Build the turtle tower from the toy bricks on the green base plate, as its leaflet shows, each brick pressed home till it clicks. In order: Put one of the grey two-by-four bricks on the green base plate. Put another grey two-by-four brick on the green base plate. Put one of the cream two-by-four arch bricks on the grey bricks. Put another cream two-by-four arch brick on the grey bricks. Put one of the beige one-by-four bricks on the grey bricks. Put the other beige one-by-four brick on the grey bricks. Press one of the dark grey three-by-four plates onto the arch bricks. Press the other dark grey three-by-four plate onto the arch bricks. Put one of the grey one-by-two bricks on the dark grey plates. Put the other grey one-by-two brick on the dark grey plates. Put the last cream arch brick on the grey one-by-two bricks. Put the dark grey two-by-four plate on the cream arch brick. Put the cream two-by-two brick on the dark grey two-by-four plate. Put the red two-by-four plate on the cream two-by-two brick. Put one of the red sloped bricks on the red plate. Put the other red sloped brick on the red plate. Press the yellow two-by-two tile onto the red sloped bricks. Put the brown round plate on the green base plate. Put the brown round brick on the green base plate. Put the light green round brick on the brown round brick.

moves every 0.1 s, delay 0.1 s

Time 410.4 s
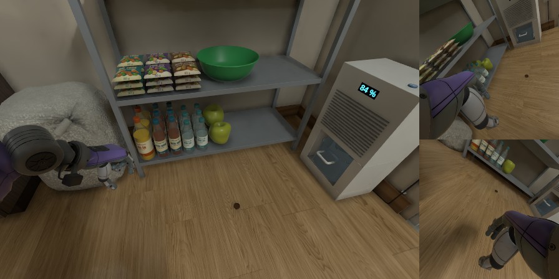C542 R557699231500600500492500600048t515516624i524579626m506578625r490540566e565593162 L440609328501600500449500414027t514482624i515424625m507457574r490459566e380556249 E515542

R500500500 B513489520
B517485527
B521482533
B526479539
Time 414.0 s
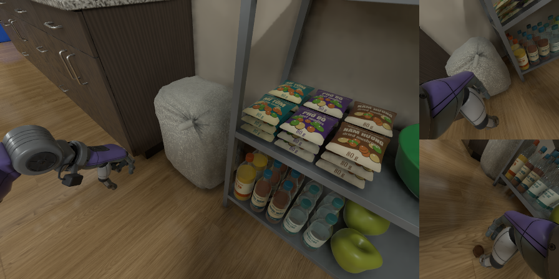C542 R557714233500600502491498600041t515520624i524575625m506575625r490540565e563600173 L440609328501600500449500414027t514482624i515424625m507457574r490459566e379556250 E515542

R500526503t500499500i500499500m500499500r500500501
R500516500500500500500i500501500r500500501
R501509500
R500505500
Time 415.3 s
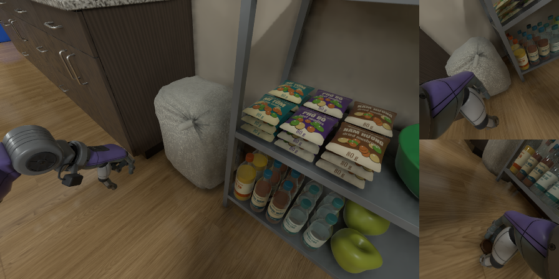C542 R557720234500600501491499600032t515520624i524566625m506566625r490540566e562604183 L440609328501600500449500414027t514482624i515424625m507457574r490459566e380556250 E515542

Ri500495500m500495500
Rt500506500i500495500m500495500
Ri500495500m500495500
Rt500507500i500494500m500495500
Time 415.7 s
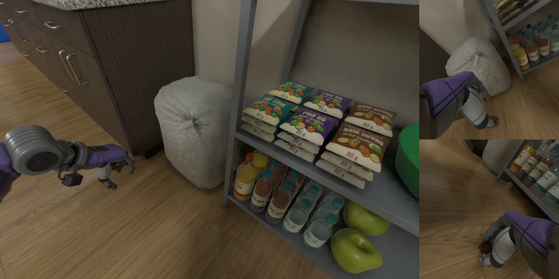C542 R557720234500600501491499600027t515520625i524561626m506561626r490540566e562604183 L440609328501600500449500414027t514482624i515424625m507457574r490459566e380556250 E515542

Rt500505499i500499499m500499499
Rt501509499i499498499m500498499r500500499
Rt501514497i499496498m500497498r500500497
Rt501515497m500496498
R500501500t501515497i499494498m500495498r500500497
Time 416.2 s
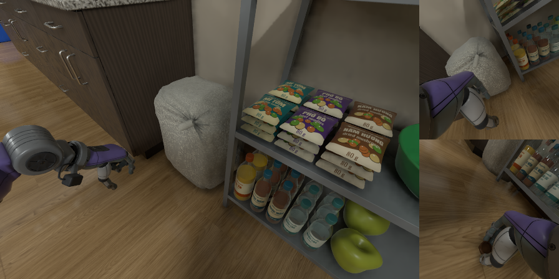C542 R557720233500600501491499600025t515521624i524561625m506561625r490540564e562604183 L440609328501600500449500414027t514482624i515424625m507457574r490459566e380556250 E515542

R500499500r500500497
R500496500t501511498i499496499m500497499
R500493500t501509499r500500497
R500488500
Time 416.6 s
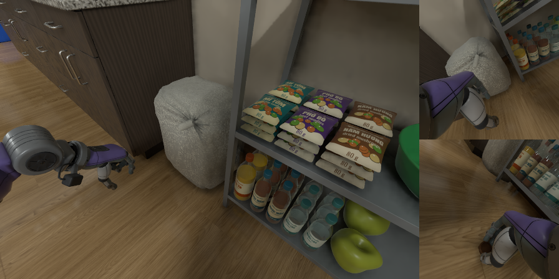C542 R557719233500600501491499600018t515526624i523559625m506559625r490540561e562603181 L440609328501600500449500414027t514482624i515424625m507457574r490459566e380556250 E515542

R500482500t501505499i500497499m500497499r500501498
R500477500t500505499i500497499m500497499
R500477500t499498501i501501501m500501501r500500507
R501482500t499500502i501500502m500498502
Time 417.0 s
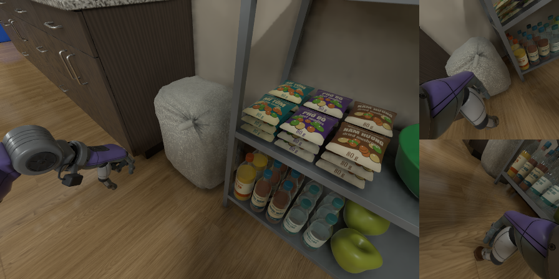C542 R557711234500600502491499600007t516534622i523555624m506556623r490541559e564599171 L440609328501600500449500414027t514482624i515424625m507457574r490459566e380556250 E515542

R500491500t499500502i501500502
Rt500504501i500496501m500496501r500500502
Rt500506500i500494500m500495500
Rt500506500
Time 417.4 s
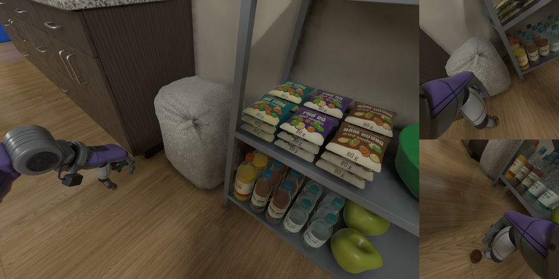C542 R557708233500600502491498600004t515535625i524554626m506553626r490541566e564598169 L440609328501600500449500414027t514482624i515424625m507457574r490459566e380556250 E515542

Rt500506500
Rt500505500
Rt500502499i499499499m500499499
Rt500505498i499497499m500497499r500500499
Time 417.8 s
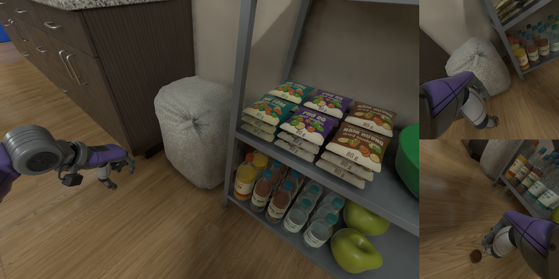C542 R557708233500600502491498600000t515540625i524550625m506550625r490540566e564598169 L440609328501600500449500414027t514482624i515424625m507457574r490459566e380556250 E515542

Rt501509497i499496498m500496498r500500497
Rt501506498i499497499m500497499
Rt500504499i499498499m500499499r500500497
R500501499t500502499i499500499
R500502499t500494500i501508501m500508500r499500500
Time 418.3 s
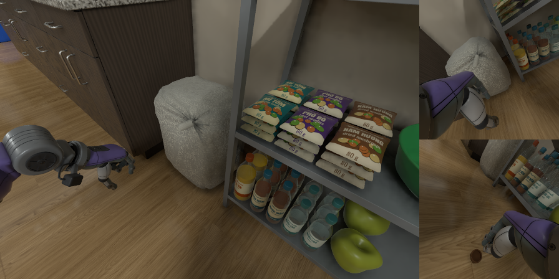C542 R557708233500600502491498600000t515541624i523550625m507550625r490541563e564598169 L440609328501600500449500414027t514482624i515424625m507457574r490459566e380556250 E515542

R499503499t500482501i501516501m501518501r500500503
R499504499t500479501i501521501m500525501r500500504
R500505499t500480500i499515500m499519500
R500506499i499513499m499511499
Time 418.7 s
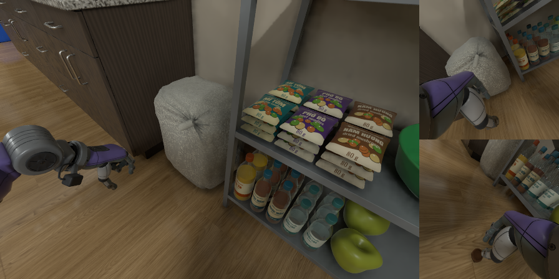C542 R557709233500600502491498600030t515524625i524567626m507570626r490540565e564598171 L440609328501600500449500414027t514482624i515424625m507457574r490459566e380556250 E515542

R500505499
R500505498t500498500m500502500
R500506498
R500506498
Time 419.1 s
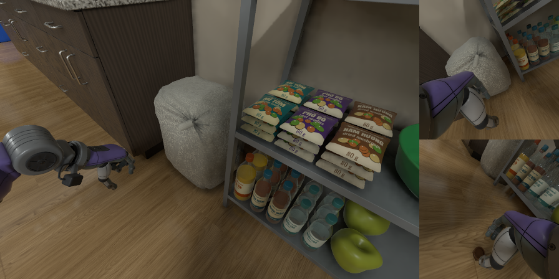C542 R557711232500600502491498600046t515516624i523577625m506577625r490541566e563599172 L440609328501600500449500414027t514482624i515424625m507457574r490459566e380556250 E515542

R500506499
R500506498
R500506498
R500505498
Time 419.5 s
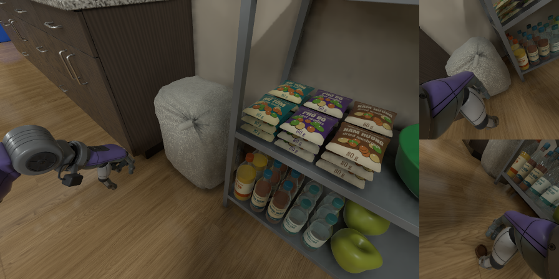C542 R557714231500600502491498600046t515516624i523577625m506577625r490541566e563600175 L440609328501600500449500414027t514482624i515424625m507457574r490459566e380556250 E515542

R500505499
R500504499
R500504499
R500505499
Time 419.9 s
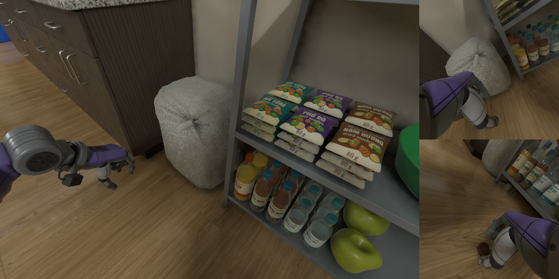C542 R557716231500600502491498600046t515516624i523577625m506577625r490541566e563601176 L440609328501600500449500414027t514482624i515424625m507457574r490459566e380556250 E515542

R500507500
R500507500
R500506500
R500504500
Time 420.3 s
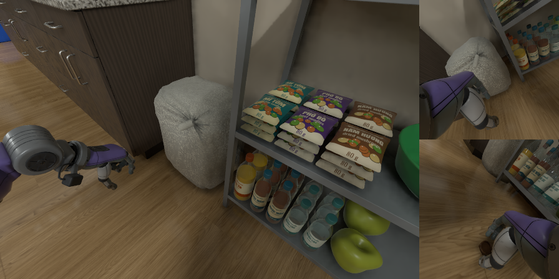C542 R557719231500600502491498600046t515516624i523577625m506577625r490541566e562603180 L440609328501600500449500414027t514482624i515424625m507457574r490459566e380556250 E515542

R500503500
R500503499
hold
R500501501
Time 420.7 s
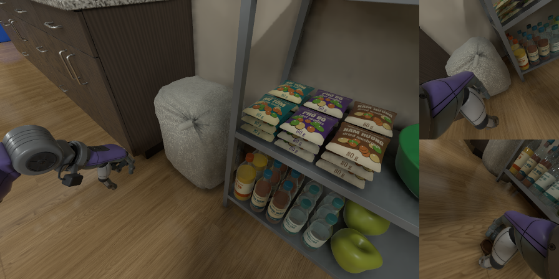C542 R557720231500600502491498600046t515516624i523577625m506577625r490541566e561603181 L440609328501600500449500414027t514482624i515424625m507457574r490459566e380556250 E515542

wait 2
Rt500501500
Rt500505500i500497500m500496500
Rt500506500i500496500m500495500
Ri500496500m500495500
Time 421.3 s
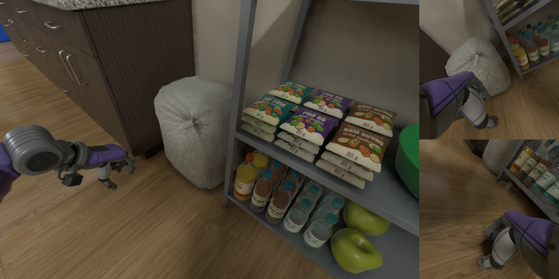C542 R557720231500600501491499600044t515516625i523575625m506575625r490541566e561603181 L440609328501600500449500414027t514482624i515424625m507457574r490459566e380556250 E515542

Rt500505500i500496500m500495500
Rt500505500i500496500m500495500
Rt500505500i500496500m500495500
Rt500506500i500496500m500495500
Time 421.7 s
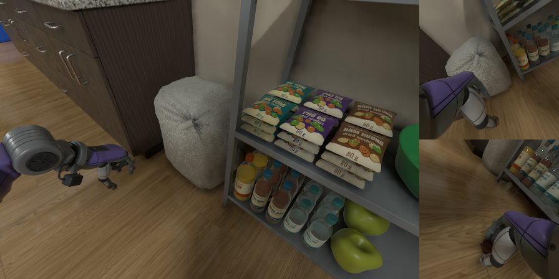C542 R557720231500600501491499600035t515520625i523570625m506569625r490541566e562603181 L440609328501600500449500414027t514482624i515424625m507457574r490459566e380556250 E515542

Rt500507499i500496500m500495500
Rt500507499i500496500m500495500
Rt500507499i500496500m500495500
Rt500501500i500496500m500500499
